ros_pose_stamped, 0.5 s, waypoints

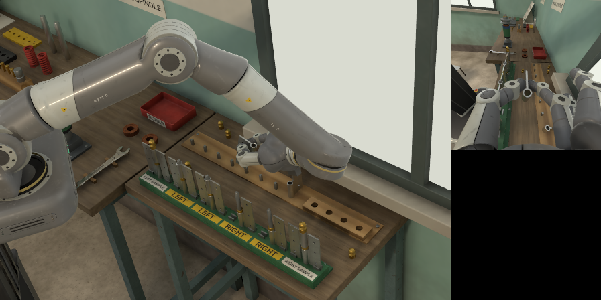R 568 61 220, -42 82 -39, 88 47 3, 0, tips 0 -12 176, 30 95 176, 0 10 177, -30 94 177. Camera 301 -1243 1365, 12 75 -65, 95 -28 -14
pose: {position: {x: 0.5677, y: 0.0613, z: 0.2196}, orientation: {x: -0.425, y: -0.718, z: -0.295, w: 0.466}}
gripper: {position: 0.0000}
thumb: {thumb_x: 0.0000, thumb_y: -0.0119, thumb_z: 0.1756}
index: {index_x: 0.0303, index_y: 0.0946, index_z: 0.1758}
middle: {middle_x: 0.0000, middle_y: 0.0103, middle_z: 0.1774}
ring: {ring_x: -0.0303, ring_y: 0.0944, ring_z: 0.1765}

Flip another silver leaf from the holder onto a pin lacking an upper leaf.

pose: {position: {x: 0.5650, y: 0.0590, z: 0.2211}, orientation: {x: -0.426, y: -0.711, z: -0.300, w: 0.473}}
gripper: {position: 0.0005}
thumb: {thumb_x: 0.0000, thumb_y: -0.0069, thumb_z: 0.1736}
index: {index_x: 0.0303, index_y: 0.0945, index_z: 0.1758}
middle: {middle_x: 0.0000, middle_y: 0.0020, middle_z: 0.1737}
ring: {ring_x: -0.0303, ring_y: 0.0943, ring_z: 0.1766}
